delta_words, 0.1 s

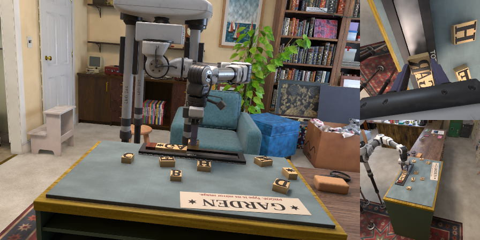R 72 314 971, 0 100 0, -7 0 -100, 45. Base. Camera 1137, 2 25 97, 100 -8 0

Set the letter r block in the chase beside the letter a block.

R left 1 down 10 close 5 B500500500
